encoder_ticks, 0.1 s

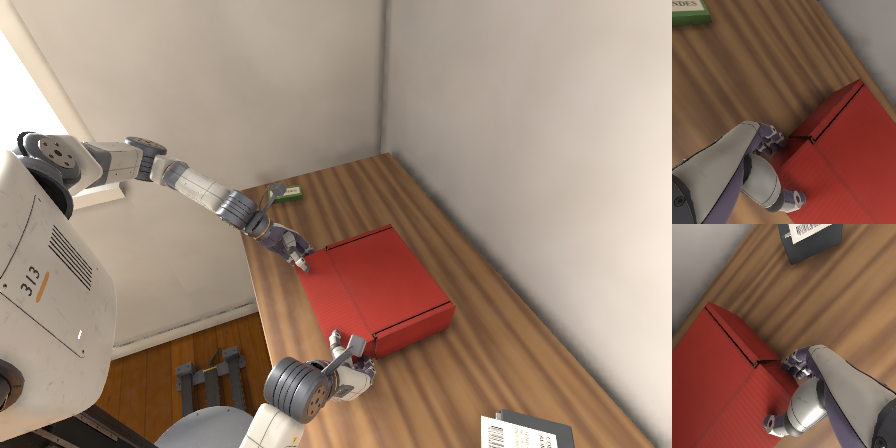R joints 9 26 -31 118 22 -73 123, 492 -71 63, 30 82 -49, 48 -57 -67, 70, tips 15 4 124, 21 89 126, 4 89 125, -12 90 122, -27 91 108. L joints 24 58 -55 123 28 -57 151, 481 172 63, 38 -76 -53, -41 -65 64, 69, tips 16 -4 124, 21 -88 126, 4 -88 125, -12 -89 122, -28 -91 109. Torso joints 782. Camera 383 -387 735, 21 69 -69, 94 -35 -6
2146,2345,1696,3394,2299,1222,3448,70,15,4,124,21,89,126,4,89,125,-12,90,122,-27,91,108,2321,2712,1426,3446,2370,1404,3763,69,16,-4,124,21,-88,126,4,-88,125,-12,-89,122,-28,-91,109,782

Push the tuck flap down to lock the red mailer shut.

2137,2350,1705,3386,2324,1253,3438,69,15,4,124,22,89,126,4,89,125,-12,90,121,-27,92,109,2309,2718,1431,3437,2375,1445,3762,71,14,-3,124,21,-89,126,4,-89,125,-12,-90,122,-28,-92,108,782
